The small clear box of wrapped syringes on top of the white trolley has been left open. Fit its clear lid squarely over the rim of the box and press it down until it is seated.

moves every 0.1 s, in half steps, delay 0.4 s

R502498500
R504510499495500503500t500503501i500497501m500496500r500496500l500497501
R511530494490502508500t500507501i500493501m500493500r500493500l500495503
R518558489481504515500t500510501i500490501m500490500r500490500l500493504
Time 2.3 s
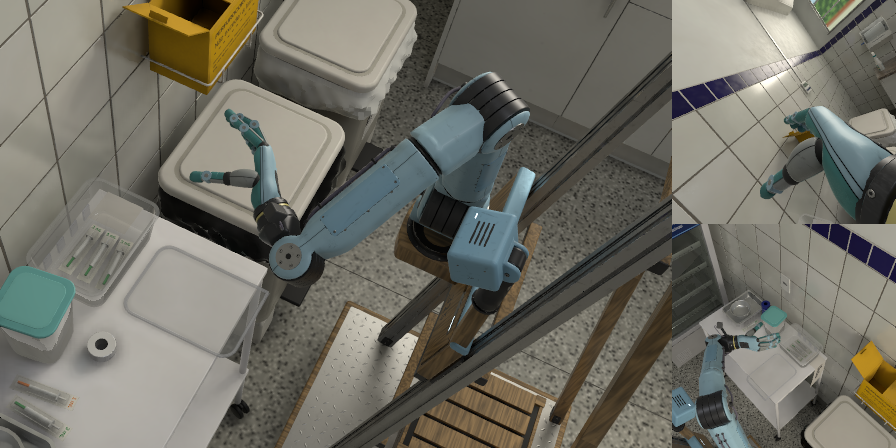C556 R491772463411510544540471587096t515488623i521606624m504606625r487607622l472604602e596738467

R526586483473506521500t500511500i500489500m500489500r500490500l500494503
R530606479466508526500t500511500i500490500m500489500r500489500l501494503
R533616476464510528500t500511500i500490500m500489500r500489500l501494503
R535616476462510529500t500511500i500489500m500489500r500489500l500492503
R537616477462510529500t500511500i500489500m500489500r500489500l500491502
R539616475462508529500t500506500i500498500m500499500r500495500l500492501e488526445
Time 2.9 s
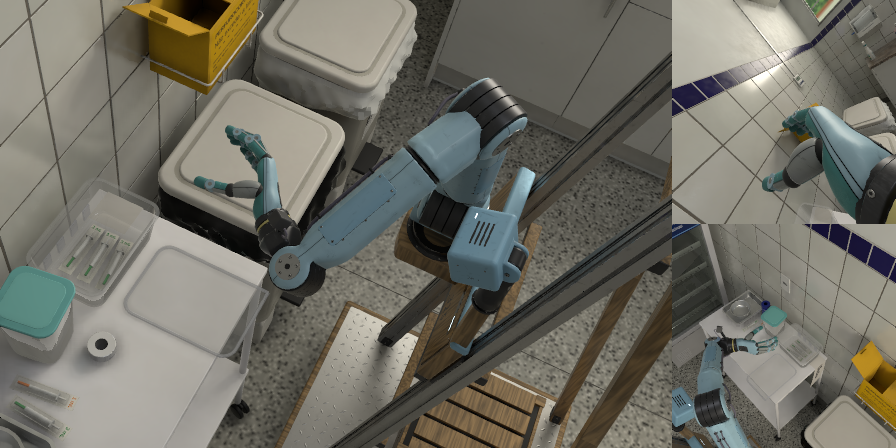C556 R493779462411507545543481588083t515498624i521595626m504596625r488597622l472597606e595739463

R539616475462508529500t501520497i500492499m500496499r500495500l500494499e491528443
R542616471460508529500t500499500i500498500m500498500r500499500l499504498e482526454
R542614473460508529500t500499500i500499500m500499500r500498500l499503498e467524471
R542614471460510529500i500501500m500498500l499499499e452522485
R544612472460510529500m500498500l500496500e450524486
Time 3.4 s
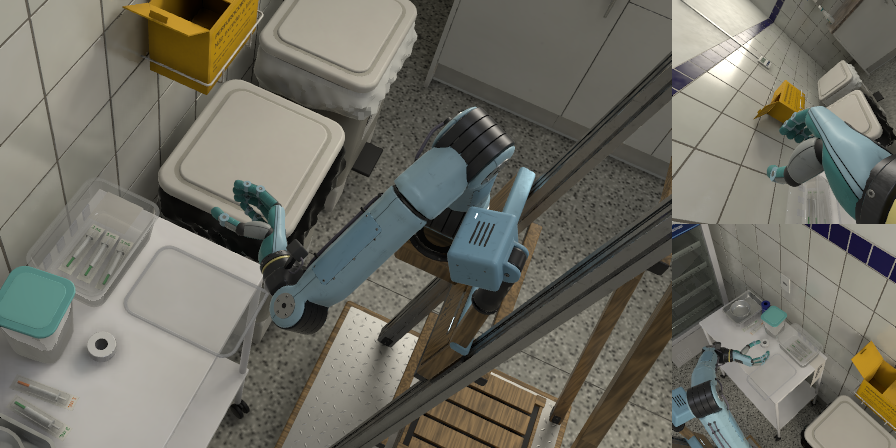C556 R500803457413501549549514586052t515513624i521580626m504581625r488580622l473583611e590744452

R545612470462508529500i500499500e454524483
R546610470462508529500e459526478
R546610470462508529500e466528473
R546610470460508529500e472530468
R546610470460508529500e476532465
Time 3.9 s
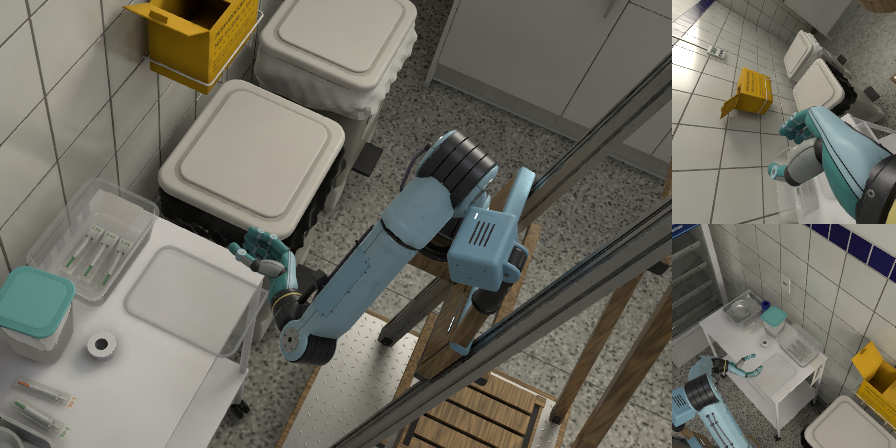C556 R509827451417496555547547575048t515516624i521578625m504579625r488579622l472581609e584750445

R546608472460508529500e479534463
R544610472460510529500e479538461
R542610473462508529500e480542457
R537612477462508529500e478546455
R532612480462508529500
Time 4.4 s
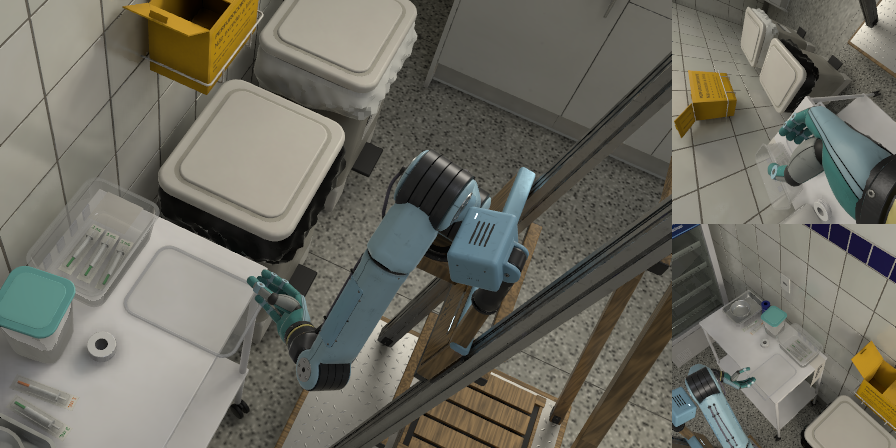C556 R518850445421494561537574556047t515516624i521578625m504578625r488579622l472581609e577756439

R523614484460508529500e476552455
R516616489460508529500
R505608495463508525500
R493596503467508524500
R484576507472506519500
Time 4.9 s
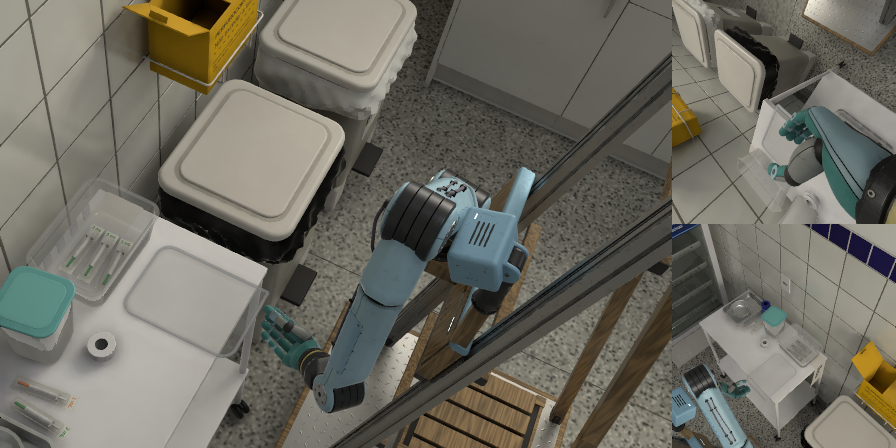C556 R526873440426495567522592531047t515516624i521578625m504578625r488579622l472581609e572765430

R477556512479504516500
R480536510486502510500
hold
R495506505496500501500
hold
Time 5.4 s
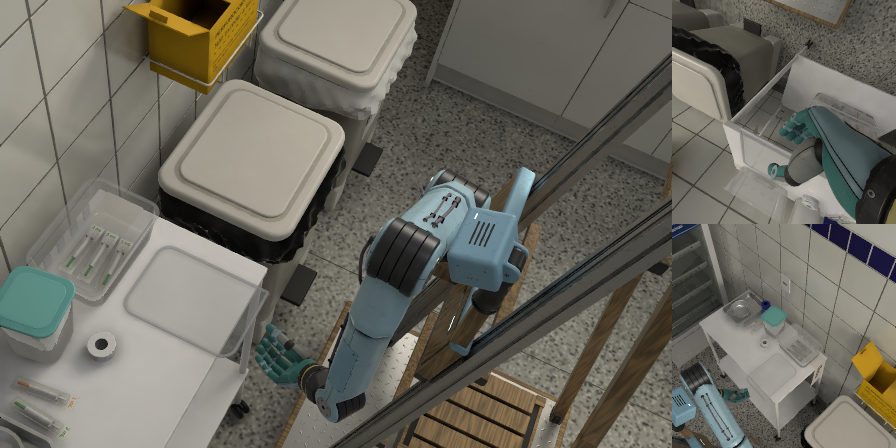C556 R526895439431498572505600506047t515516624i521578625m504578625r488579622l472581609e569776420

hold
hold
hold
hold
R502496500
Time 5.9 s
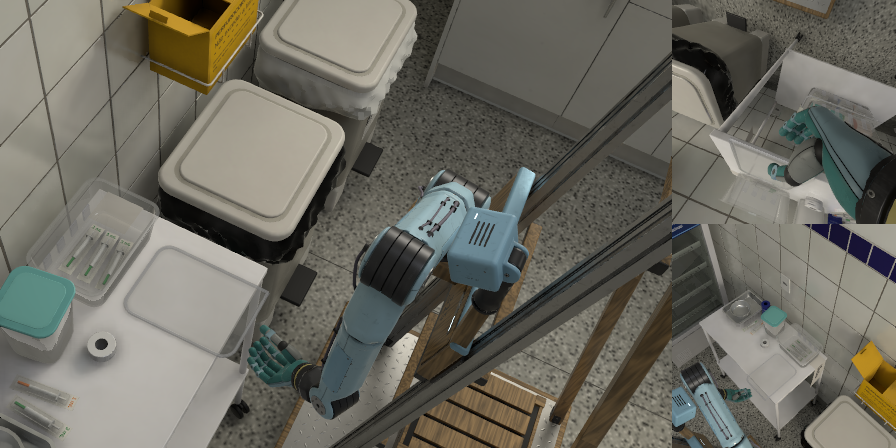C556 R524900440431500573500600500047t515516624i521578625m504578625r488579622l472581609e567779419

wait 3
R493496507t500502500i500498500m500498500r500498500l500498500
R482494511500498500500t500505500i500495500m500495500r500495500l500496500
R468492516r500495500l500496500
R464492519t500504500i500495500m500495500r500495500l500495500
R462494519t500503500i500495500m500495500r500495500l500495500
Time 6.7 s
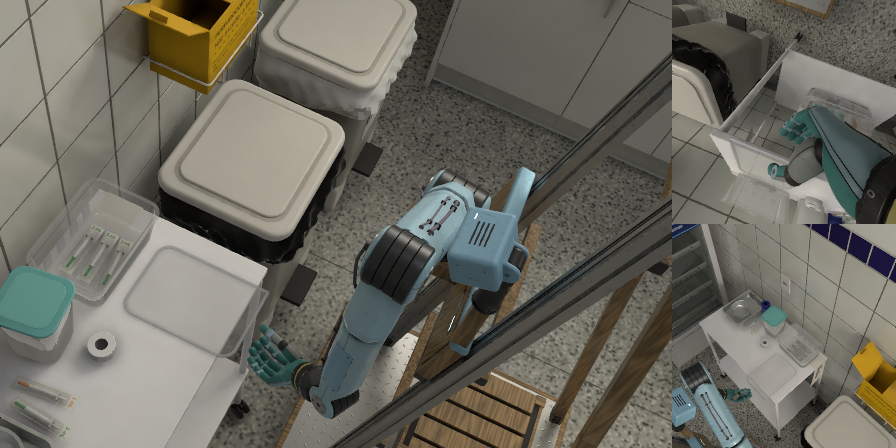C556 R524899440431500573500600500047t515516624i521578625m504578625r488579622l472581609e567779419

R468496516t500503500i500495500m500495500r500495500l500495500
R475498512t500504500i500495500m500495500r500495500l500495500
R482498509i500495500m500495500r500495500l500495500
Rt500504500i500495500m500495500r500495500l500495500
Rt500504500i500495500m500495500r500495500l500495500
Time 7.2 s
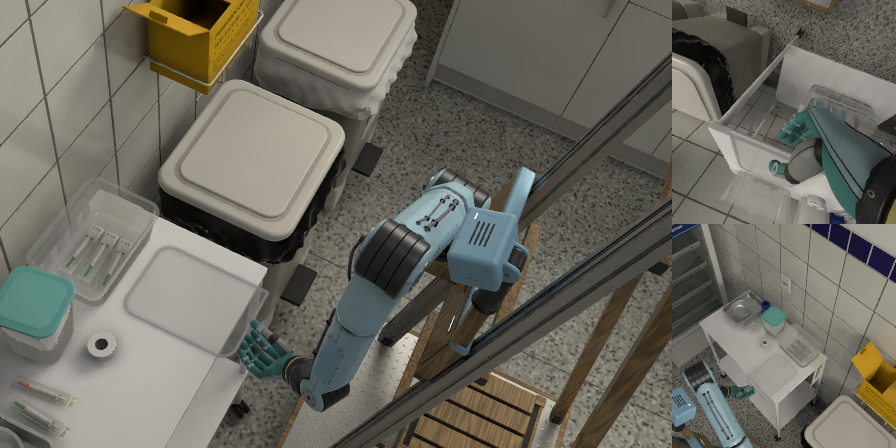C556 R518898443431500572501600500036t515521624i521571625m504571625r488572622l472574609e565778421

Rt500504500i500495500m500495500r500495500l500495500
Rt500504500i500495500m500495500r500495500l500494500
Rt500504500i500495500m500495500r500495500l500494500
Rt499504500i500495500m500495500r500495500l500494500
Rt499504500i500495500m500495500r500494500l500494500
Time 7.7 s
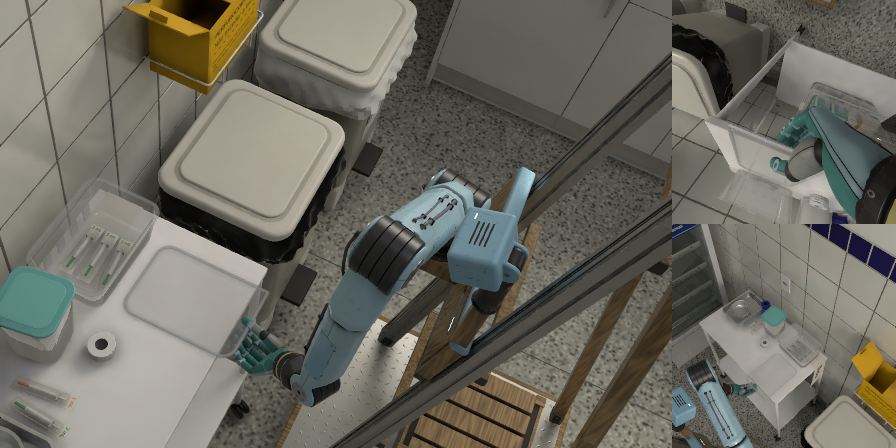C556 R514898445431500572500600500023t515526624i521563625m504563625r488564622l472567609e563778423

R502496500t500505500i500494500m500495500r500494500l500494500
R502488500t500505500i500494500m500495500r500494500l501495500
R502474500t500505500m500496500
R502452500t500501500i500498499m500499500
R502430500t502516494i499491496m500497497r500497499l500496500
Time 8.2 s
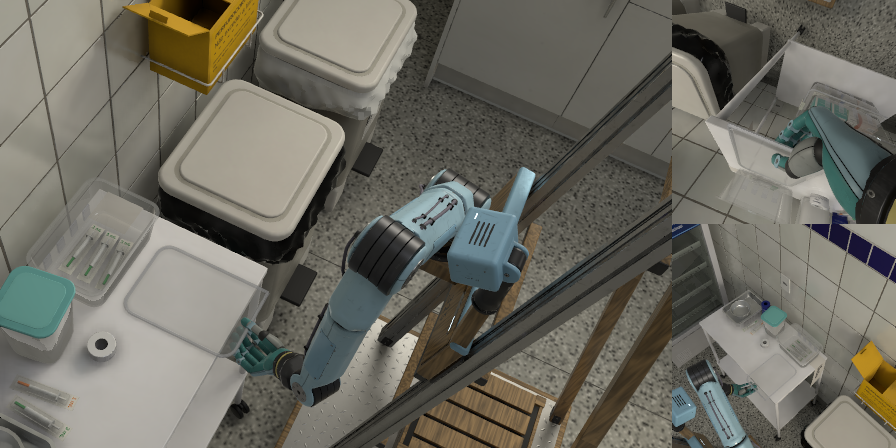C556 R514898445431500572500600500010t515531624i521556626m504556625r488557622l472558609e563778423

R502410500t504531486i498484492m501493495r501495498l500496500
R502396500t506541477i498481489m501490494r501494497
R504390499i497482490r501494497
R506392499t506543476i495482490m500491496l501498499
R506404499t505541478i496478489m500490496l500498499
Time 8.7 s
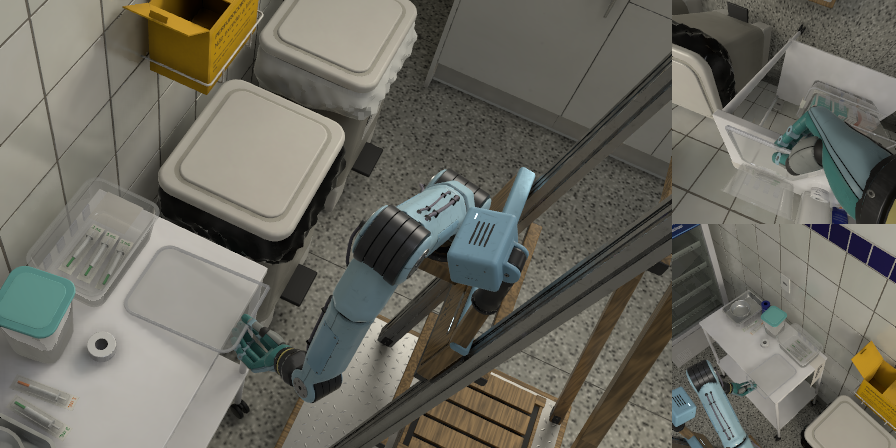C556 R514892445431500572501600500002t515534625i521550625m504552625r487552622l473553610e565773426

R506420499t505539479i497476488
R504446499i497474487m500489495
hold
hold
R502496500502500502500
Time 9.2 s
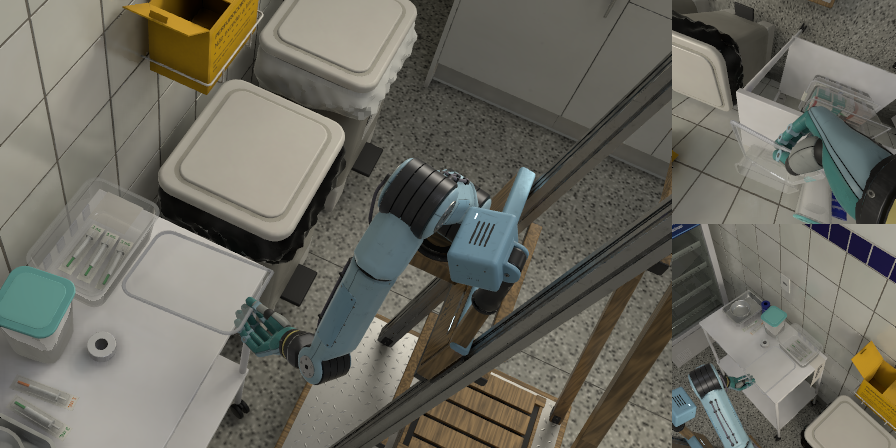C556 R515871444430501572501600499000t516538624i521552626m505551625r487549621l473548609e572758439

hold
hold
hold
R491488515502492500500
R479476533504484501500t503539478
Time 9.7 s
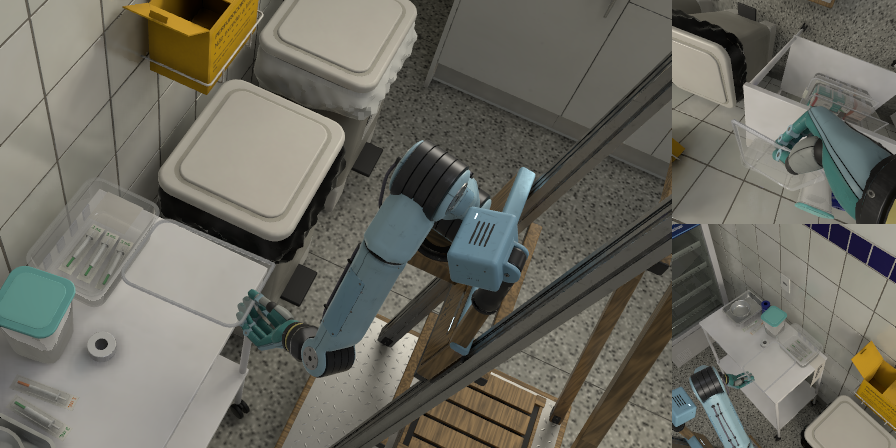C556 R515865444431501572501600500000t516538624i521552626m504550625r488549621l473547609e575754443

R461462556506472501500
R446456569506462501500
R436456577508456502500
R432462581508454502500
R430470580508454502500
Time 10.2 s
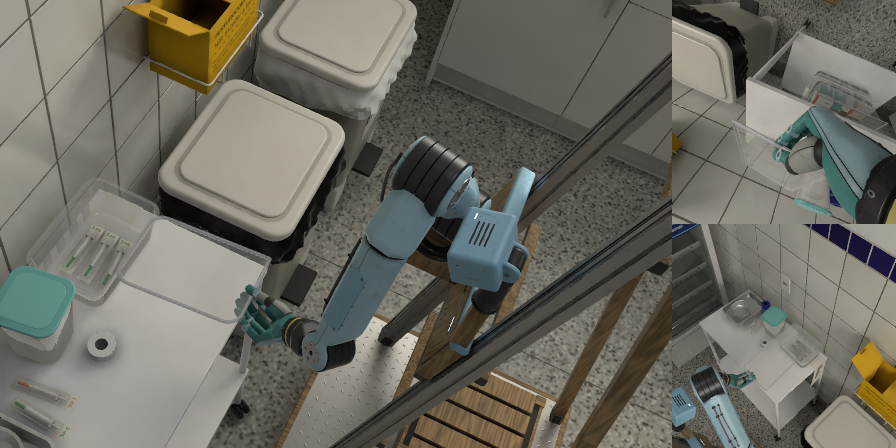C556 R513863447427499568500600501000t516538624i521552626m504550625r488549621l473547609e576753445

R430476580508452502500
R430482578508452502500
R434488577506452501500
R436492577506452501500
R440494578504452501500
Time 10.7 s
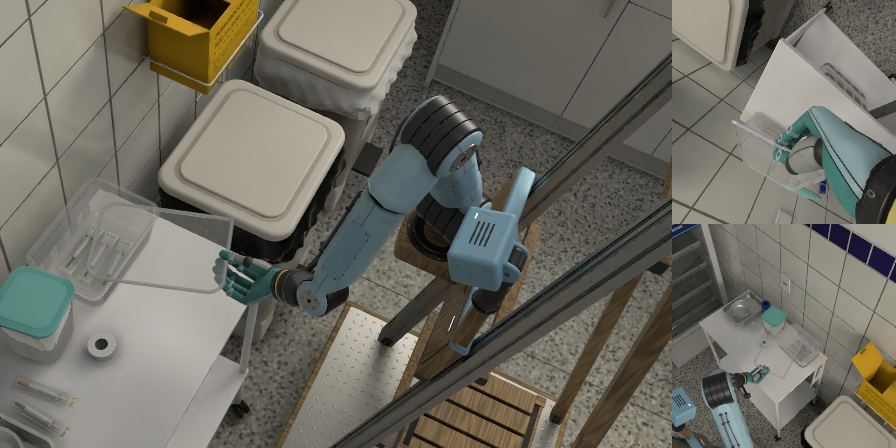C556 R498855462410495543498600506000t516538624i521552626m504550625r488549621l473547609e578745459

R450496572504456501500
R459498565504460501500
R464498558502464500500
R469500555502468500500e476500585
R474500550502470500500e477504597
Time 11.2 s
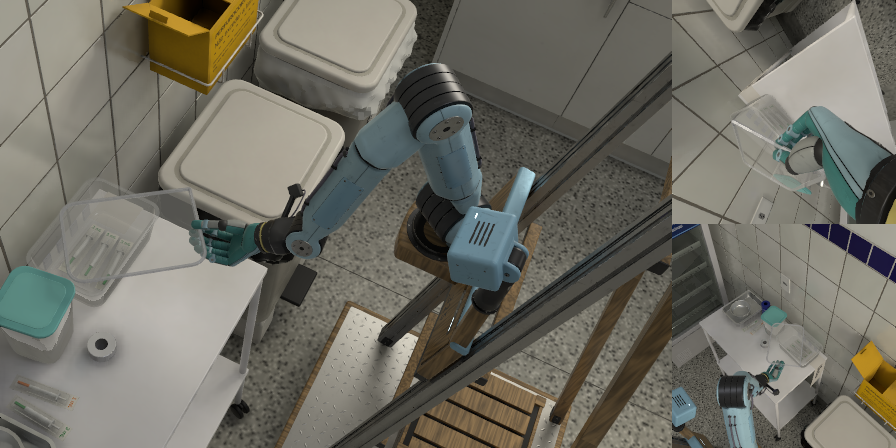C556 R484853476401493511494599509000t516538624i521552626m504550625r488549621l473547609e576742473

R476500548502472500500t503538479i497473486r501497499e482506606
R474500548502472500500e485510611
R472504550502470500500e484514617
R472506552502470502500e486520624
R469508555500468502500e488530636
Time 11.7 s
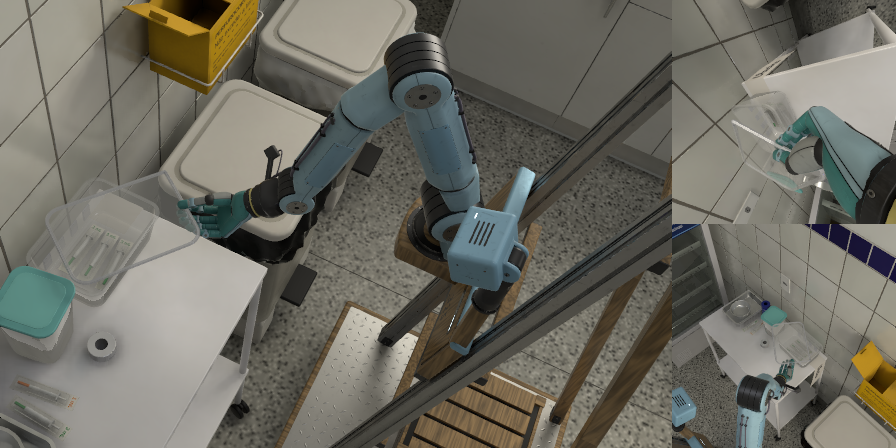C556 R477853487401494487492599510000t516538624i521552626m504550625r488549621l473547609e570742488

R462516558500466502500e488546657
R455524565500462502500e491564682
R447534565502462502500e492588698
R441542562502462502500e496616709
R438546555502466502500e504644713
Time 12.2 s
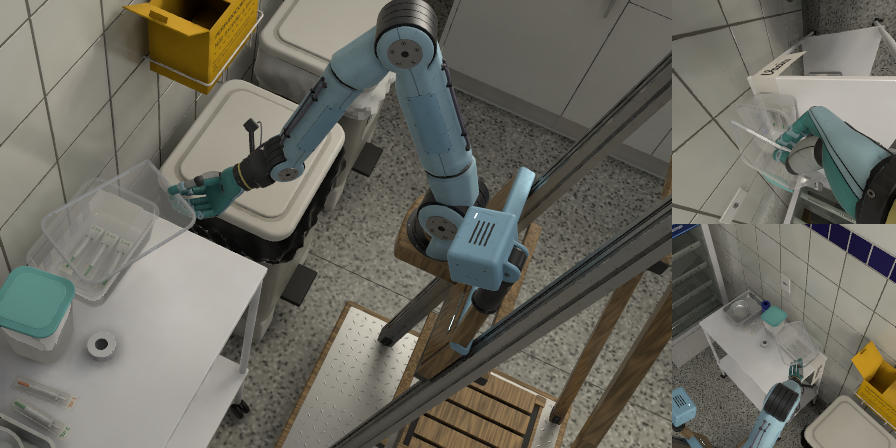C556 R471855497406494467490599509000t516537624i521551626m504550625r488549621l473547609e567746512

R442546548500472502500e511660698
R446544538500476502500e516678680
R452540529500482502500e519690656
R457536522502486502500t502538479e520690630
R468526516500490502500e517654591
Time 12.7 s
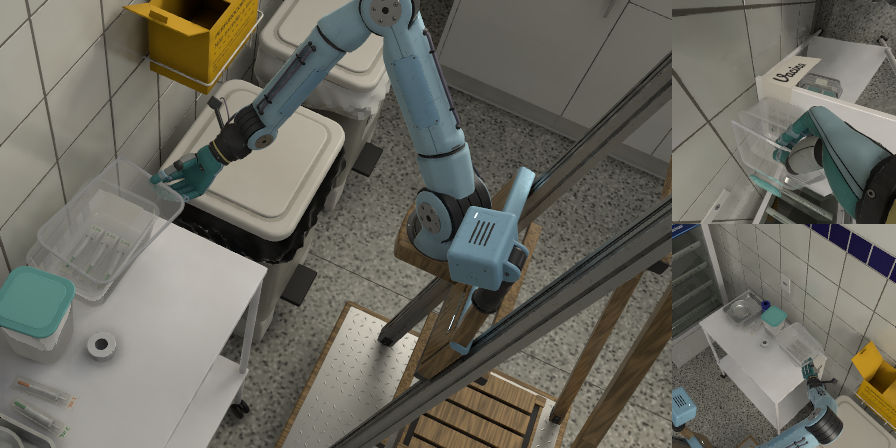C556 R460863508418494444488599507000t516537624i521551626m504550625r488549621l473547609e565764550

R482514509e509594549
Re504540519
hold
R500498498
hold
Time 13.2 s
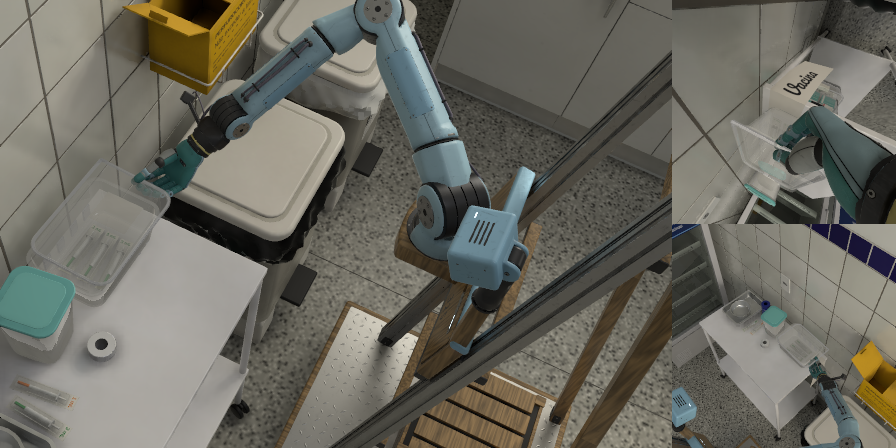C556 R451871513425494434487599506000t516537624i521551626m504550625r488549622l473547609e569800581

R500500498
R500506500499500496500
R498512500497498493500
R500514500
R500514498
hold
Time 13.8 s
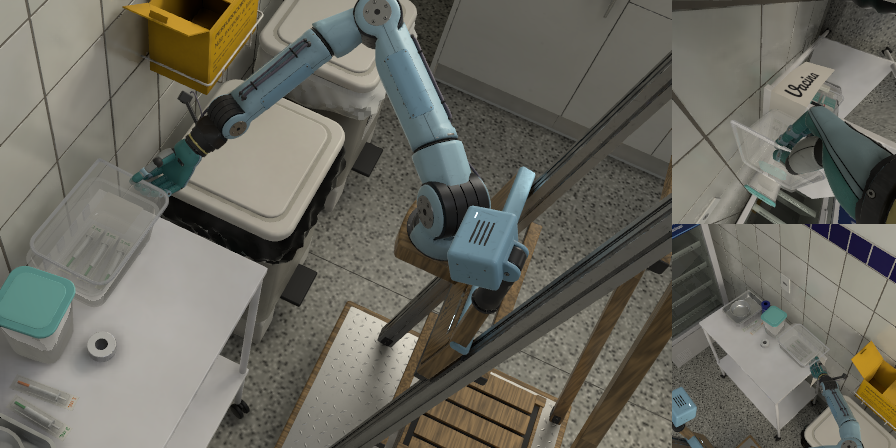C556 R450872513425493434487599505000t516537624i521551626m504550625r488549622l473547609e570805584

hold
hold
hold
hold
hold
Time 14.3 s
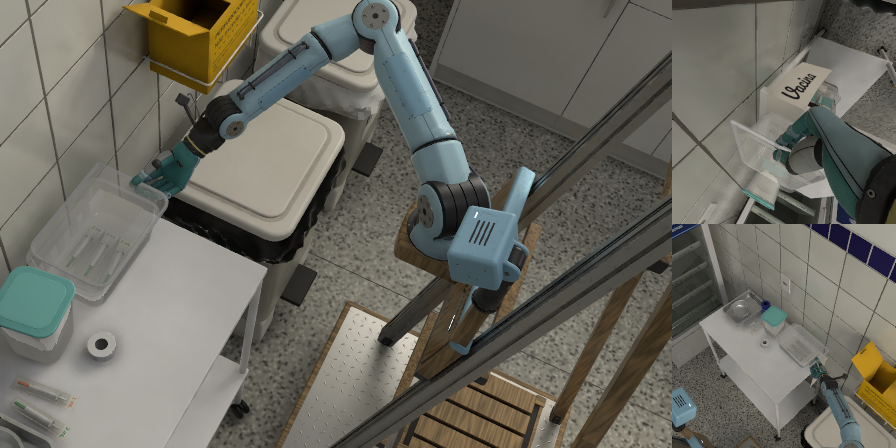C556 R450875513426495433490599504000t516537624i521551626m504550625r488549622l473547609e570811586

R503498496
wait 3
Rt500530486i498479490m500493496r500498499
Rt500511497i499493498m500497499r500499500
Rt500499500i500501500m500501500r500501500
Rl500501500
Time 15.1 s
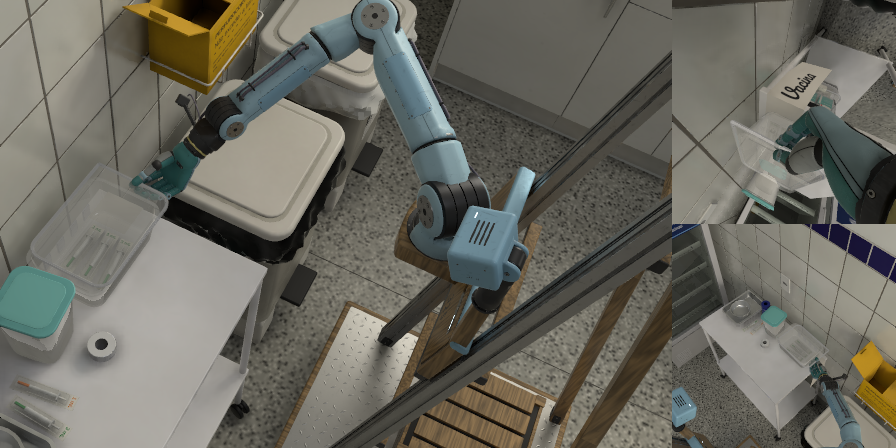C556 R450875513426495433489599504000t516537624i521551626m504550625r488549622l473548609e569811586

Rt500500499i500501500m500501500r500501500l500502500
Rt500501499i500504501m500502500r500502500
Rt500500499i500506501m500503500r500504500l500504500
Rt500497499i500512499m500508500r500508500l500506500
Rt500492500i500513497m500511500r500511500l499512501
Rt500490500i500517497m500513500r500514500l499514501
Rt500494501i500510500r500510500
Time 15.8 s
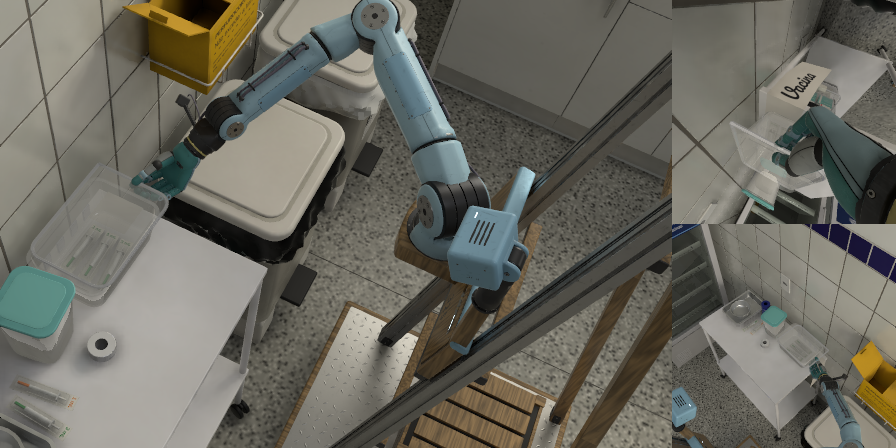C556 R450875513426495433489599504004t515533624i521551626m504552625r488550622l473549609e569811586

Rt500498500i500504501l500508500
Rt500501500i500499501l500506500
R504498503t500502500e504504503
R503498507500500498500e504496501
R502496513503506496500i500499500e494454480
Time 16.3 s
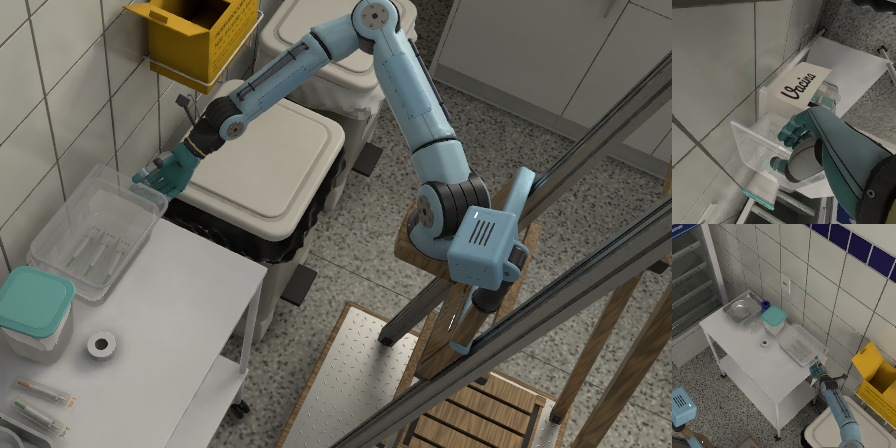C556 R450875513426495433489599504028t515525624i521569624m504566625r488566622l472564609e569811586

R497494516505514493500e477404451
R492488523508522491500
R488484530511530488500e454338387
R485480536511536486500
R481476537513538486500
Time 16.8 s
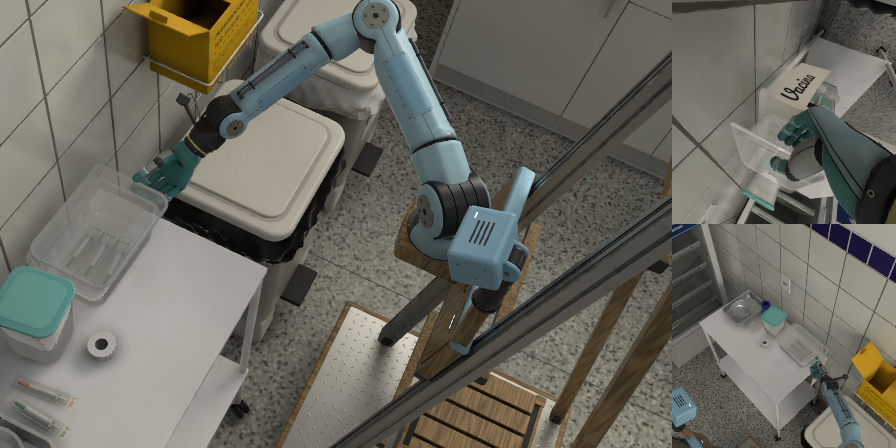C556 R450875514425495434490599504027t515526624i521568625m504567625r488567622l472570609e570809585

R479474535513538486500
R478470530513538486500e462402360
R477468524512536488500e465418365
R477470516511532488500e469436376
R478476498508522491500e473458405
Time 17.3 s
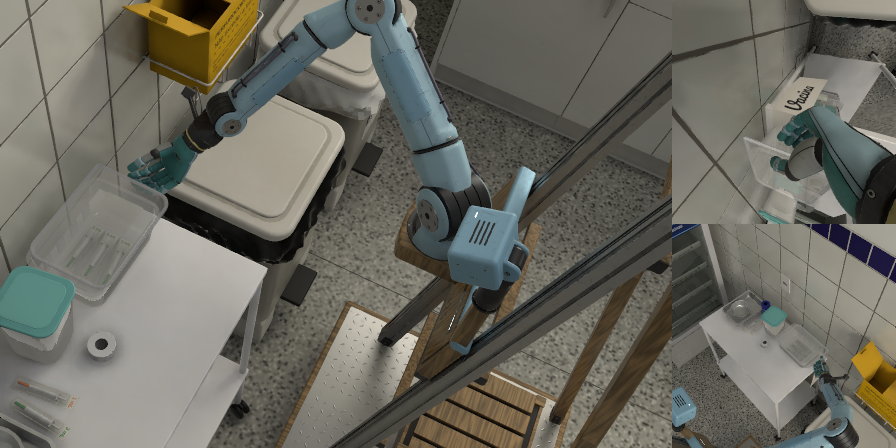C556 R447873521414506450500599511026t515526624i521567625m504567625r488567622l472570609e561780565

R481486482e476478434
R483494472e480492457
R485496471e481498470
R488498475e486500479
R494498480e490500486
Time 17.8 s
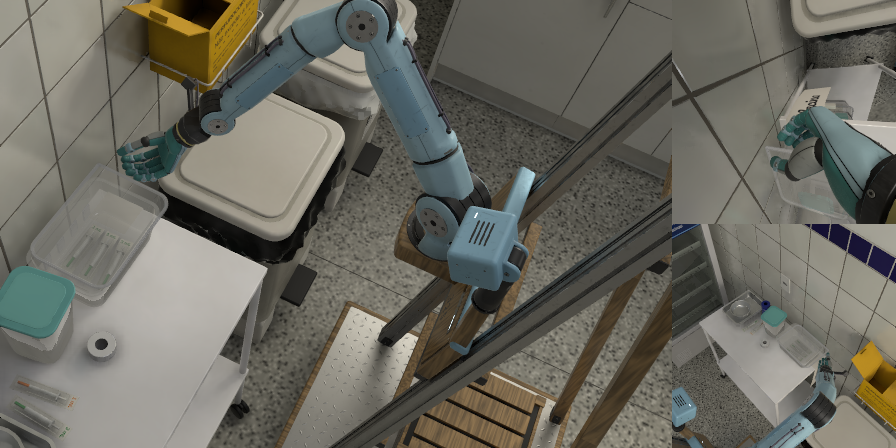C556 R442868526406517472512598518026t515526624i521567625m504567625r488567622l472570609e554764540

R496498489e493502493
hold
hold
hold
R502498498
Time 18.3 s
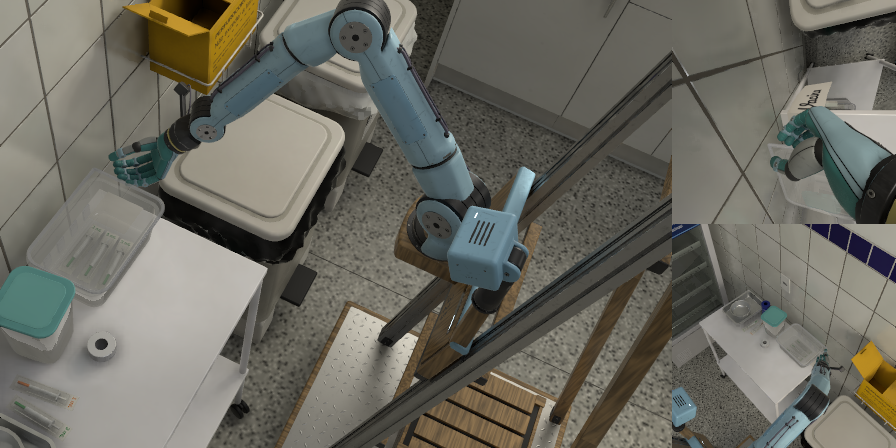C556 R439868522405518474513597518026t515526624i521567625m504567625r488567622l472570609e551763533

hold
R501498496
R498496491
R496496489
hold
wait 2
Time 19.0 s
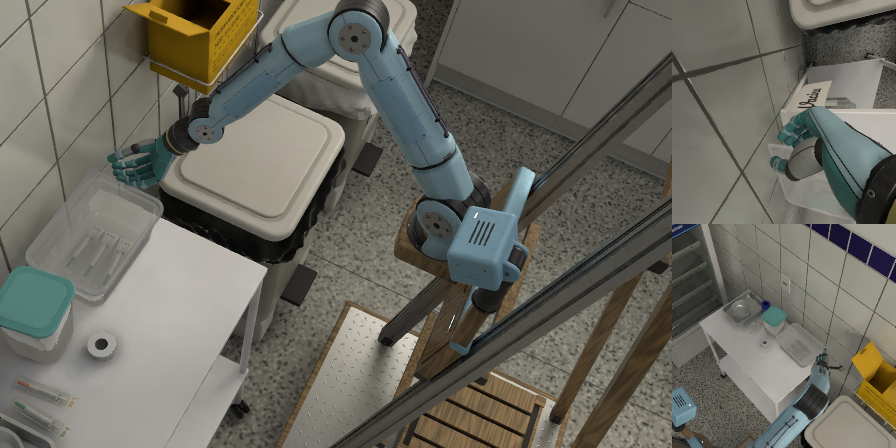C556 R439868521405518474513597518026t515526624i521567625m504567625r488567622l472570609e550764533

hold
R501498496
hold
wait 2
R506494509t500501500m500499500r500498500l500498500
R511486518500502500500t500505500i500496500m500496500r500495500l500494500
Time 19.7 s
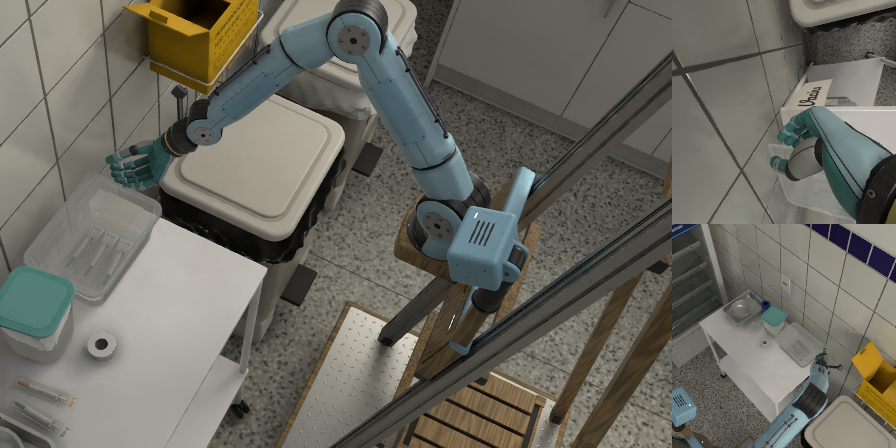C556 R438868520405518474513597518026t515526624i521567625m504567625r488567622l472570609e550763532

R509462516500504492500
R504438501500508480500t500504500m500496500r500495500l500494500
R494430468498512467500t500504500i500496500m500495500r500495500l500494500e509452402
R488438435498514459500t499504500i500496500r500495500l500494500
R483454399499514455500t499504500m500495500r500495500l500494500
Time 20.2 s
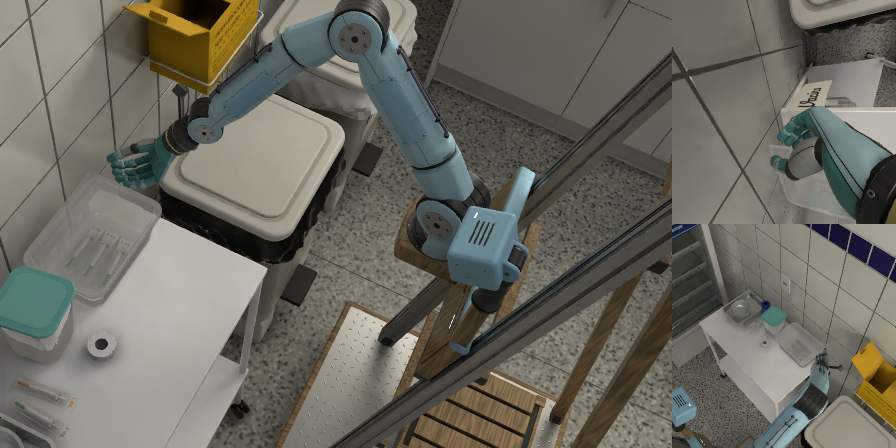C556 R439867521405518474514597518022t515529624i521565625m504565625r488564622l472567610e551763532

R481472374499514453500t500504500i500496500m500495500r500495500l500494500
R482492360501514451500t500504500i500496500m500495500r500495500l500494500e450518348
R483508358503514454500t500504500i500496500m500495500r500495500e442536348
R485524367502512458500t500504500i500495500m500495500e440550358
R485534385503510464500t500505500i500496500m500496500e444558379
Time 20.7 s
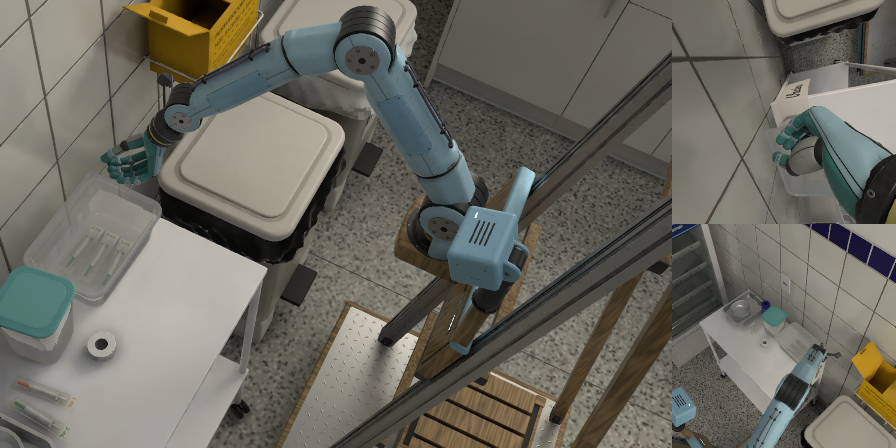C556 R437857512411541481538591515010t515535624i521560625m504559625r488557622l472558610e551756515

R490544417501508472500t500505500i500495500m500497500e451558405
R493546444502504480500t500504498i500498499e461552429
R495540471t502517493i500491496m500495498e472538454
R498534487t503522490i499488495m501494497e483526470
R501528496t501512496i500493498m500497498e488518479
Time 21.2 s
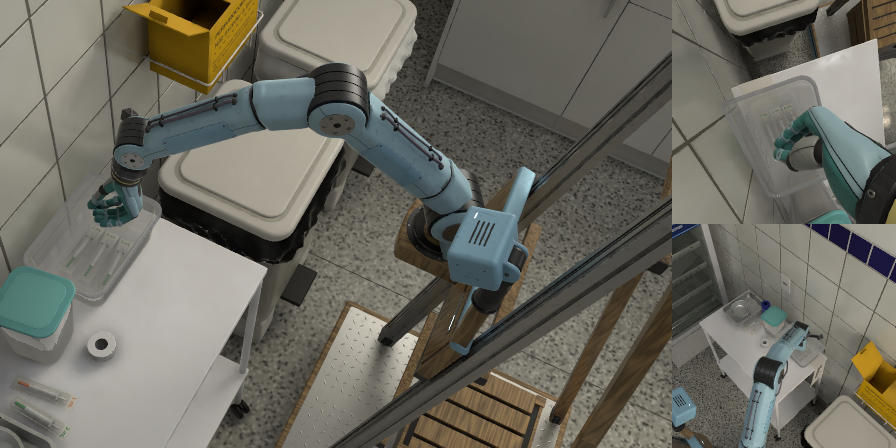C556 R434862486426566489565575511000t515541625i521554625m504551625r488551622l472553610e540763487

R502526500t500501500i500497500m500499500e491514484
R502528500i500498500m500501501e491514484
R502532498t500502499i500499499e489516484
R500532498i500501500
Rm499506502
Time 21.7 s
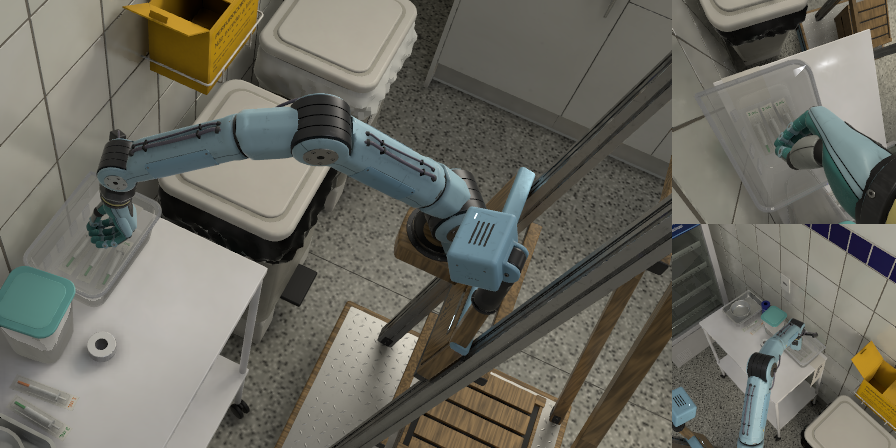C556 R433869481430571490570571510000t515544623i521553626m504548624r488551622l472553610e534770476

Rt500506498r499503501
R496524497
R496514497t500506498
R496500497i501504501m499509504e501504486
R496484497i501504501
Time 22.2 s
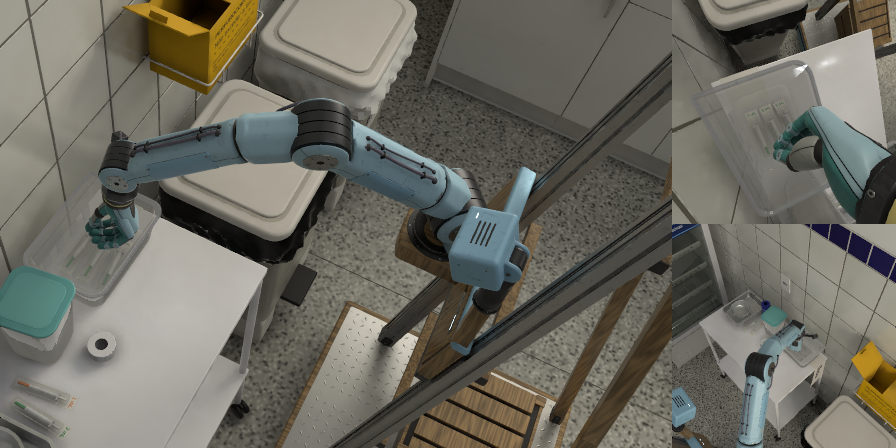C556 R433871481430571489570571510000t515539625i521548624m505542621r488547620l472553610e534771474

R498466498
R500448498
R502436500t499502499
R502450500
Rt500502499
Rm500499500
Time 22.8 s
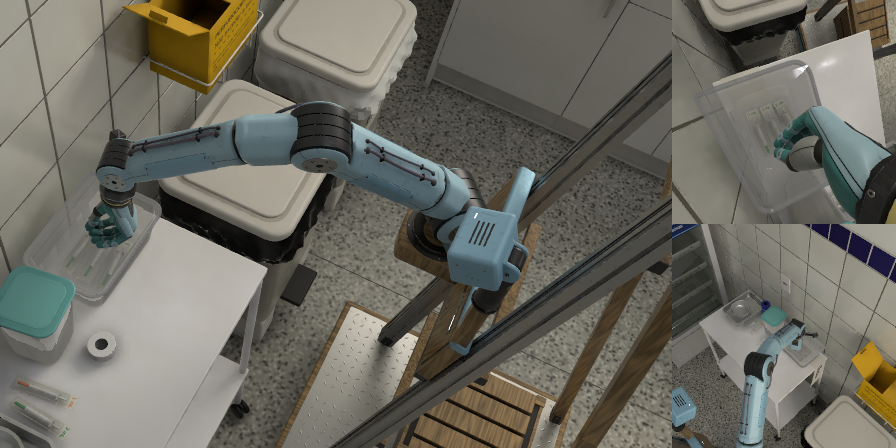C556 R433869480431571489571570510000t515542624i522553625m504548624r487551621l472553610e535771473

hold
hold
R527496487498502510500
R554494472498504520500t500498500i500502500m500504500r500504501l500504500e563450469
R588492456496506534500t500489501i501510501m499512501r500512501l499509500e598428446
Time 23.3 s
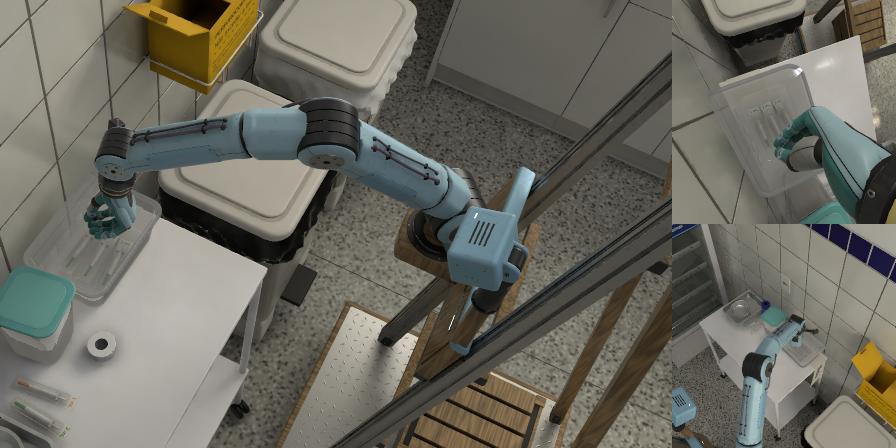C556 R433861480430571490570570510000t515542623i522553625m504550625r487551621l472553610e537768473

R606496447496506542500t500484501i501515501m499516501r500516501l500513500e618424439
R614508447495508546500i499513500m500514500r500512500l500513500e616428457
R609520450495508548500m501508500r500507499l501508500e596440488
R586534464496508542500l500505500e555460519
R562544475497508536500i499500500
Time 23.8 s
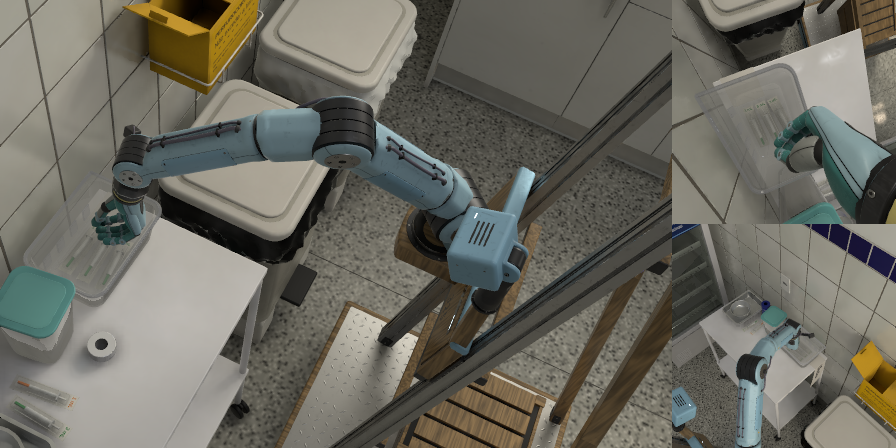C556 R439860476424564490564577509000t515540623i522555625m503553625r487555622l472556610e545762469

R539548487499506528500i500499500
R513548496499504524500
R489544506498502520500
R473532511499502514500
R473516513
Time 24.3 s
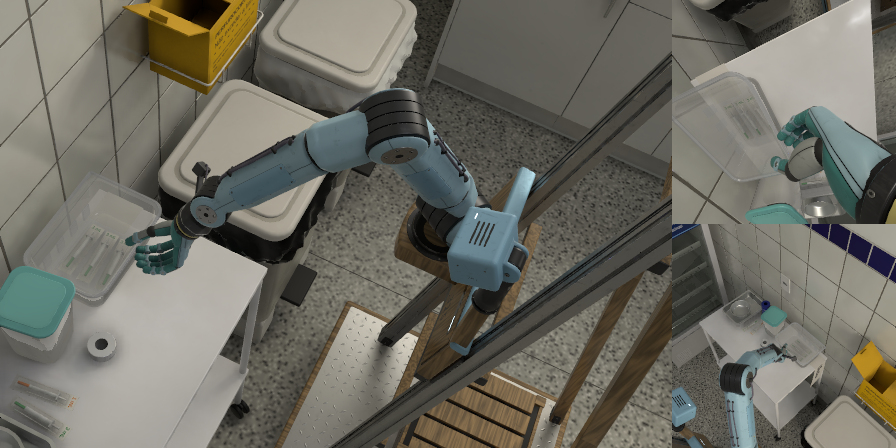C556 R457864467407537493537593503027t515526624i521568625m504567625r487567621l472569610e561751467

R482500509
R491492506
R495488503
R498486502
R498486500
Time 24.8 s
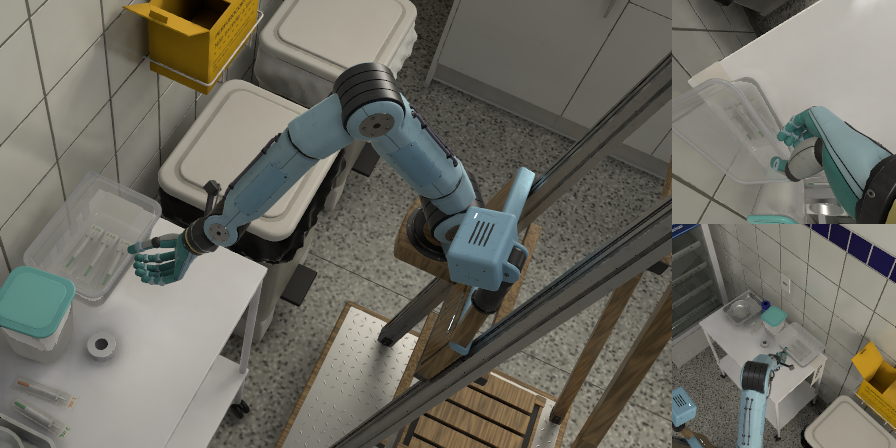C556 R456872468403525495525597502027t515526624i521567625m504567625r487568621l472570610e552754480

R498488502
R498490502
hold
hold
hold
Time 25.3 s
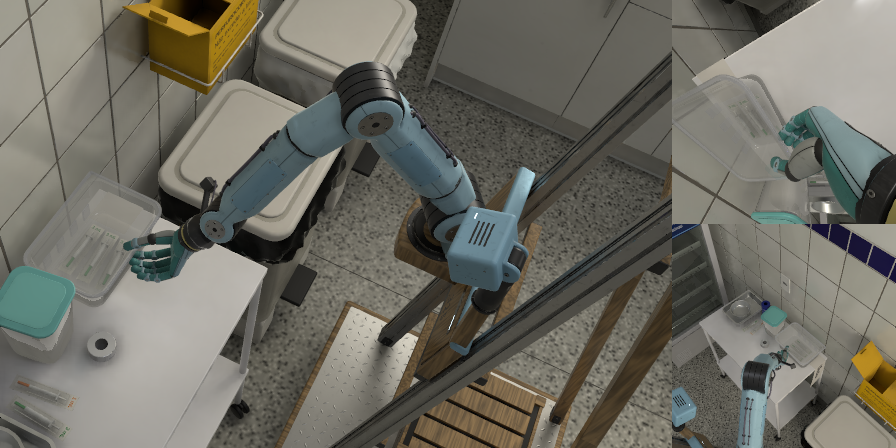C556 R454870469403525495524597502027t515526624i521568625m504567625r487568621l472570610e552754481

R507502497t500498500i500501500m500502500r500502500l500502500
R511506496t500495500i500505500m500506500r500506500l500506500
R516508493t500491500i500510500m500509500r500509500l500509500
R520506492t500489500i500512499m500511500r500511500l500511500
R533500486t500489500i500511500m500511500r500511500l500511500
R542492482498500498500t500490500i500509500m500510500r500510500l500509500
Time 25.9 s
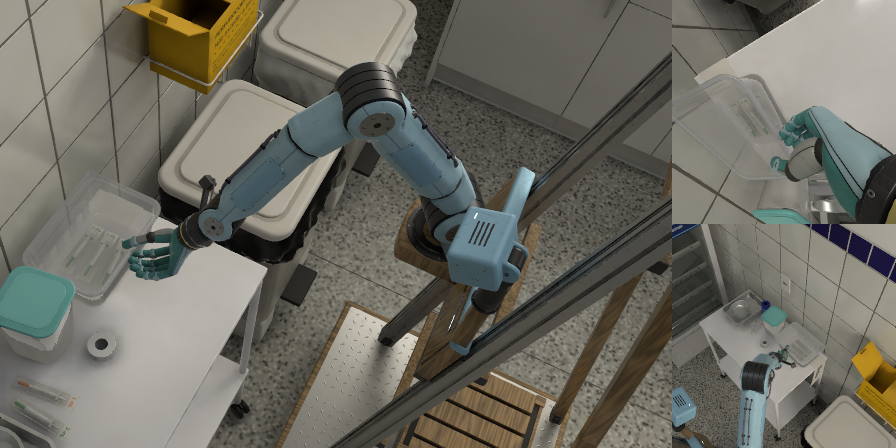C556 R454869469403525495524597502028t515526624i521568625m504568625r487568621l472570610e552753480

R549482481499500494500i500505500
R549474481500500490500m500503500
R546468482502500488500
R544466484501500486500
R537466487501500486500
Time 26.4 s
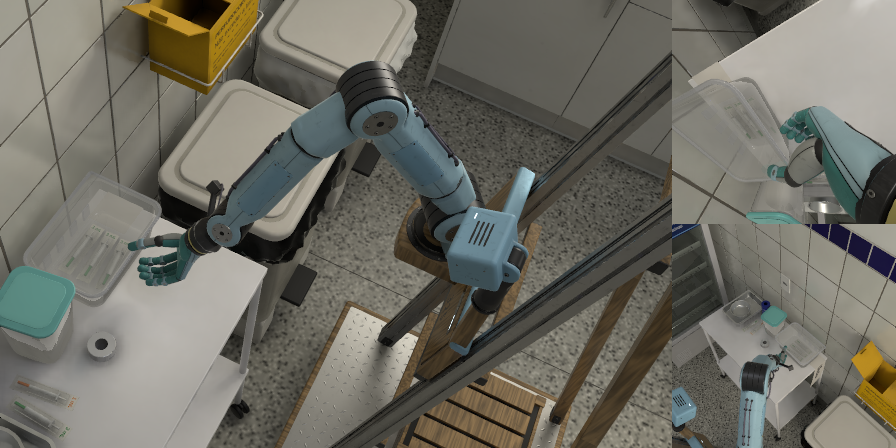C556 R458870467403525495525597502056t515512624i521583625m504583625r487583621l472586610e554752480

R530464492501500486500e570494401
R524462492500500488500e565500405
R522462494500500488500
R521462496500502490500
R521462498502502488500
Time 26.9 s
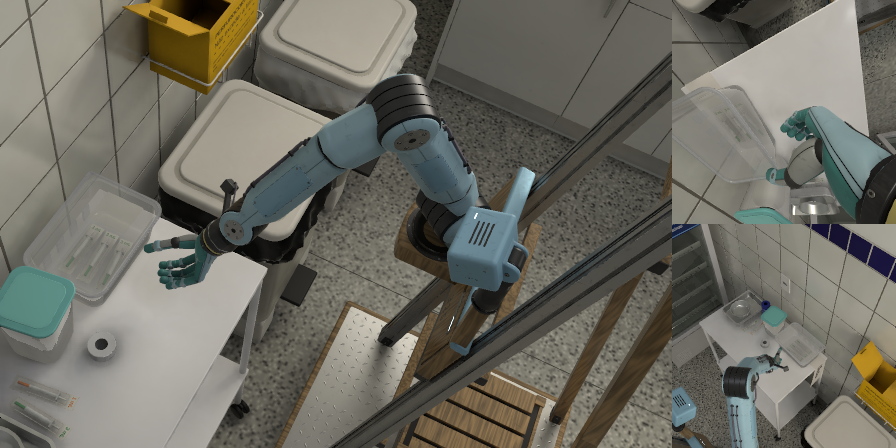C556 R468865463406533495533594502063t515508624i521586625m504585625r487586621l472588610e566748469

R525454499501502484500
R530438502503500476500
R532430504503500474500
R529432508503500474500
R521450506502502480500
